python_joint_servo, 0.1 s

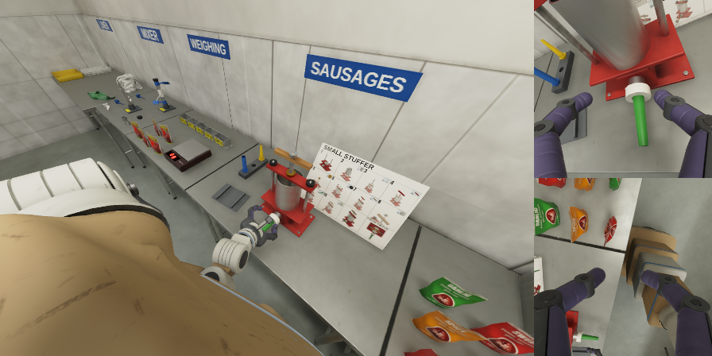R joints 146 44 -128 131 -69 32 -19, 292 -303 407, -1 0 -100, -99 -16 1, 38, tips 0 -27 146, 0 27 147. L joints -9 25 -60 124 84 -37 51, 340 279 180, 82 23 -53, -3 -90 -43, 66, tips 0 41 146, 0 -41 147. Torso joints 660. Base. Head 40 45. Camera 75 52 732, 54 46 -71, 65 -76 0
right.servo_j([2.549, 0.762, -2.238, 2.283, -1.198, 0.555, -0.339])
right.gripper.move(0.038)
right.move_thumb(0.000, -0.027, 0.146)
right.move_index(0.000, 0.027, 0.147)
left.servo_j([-0.164, 0.431, -1.049, 2.166, 1.461, -0.640, 0.889])
left.gripper.move(0.066)
left.move_thumb(0.000, 0.041, 0.146)
left.move_index(0.000, -0.041, 0.147)
torso.move(0.660)
base.move(0.000, 0.000, 0.000)
head.move(0.706, 0.787)

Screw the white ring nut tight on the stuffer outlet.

right.servo_j([2.547, 0.761, -2.239, 2.281, -1.198, 0.553, -0.340])
left.servo_j([-0.274, 0.362, -0.963, 2.291, 1.454, -0.572, 0.719])
left.move_index(0.000, -0.042, 0.147)
head.move(0.706, 0.788)
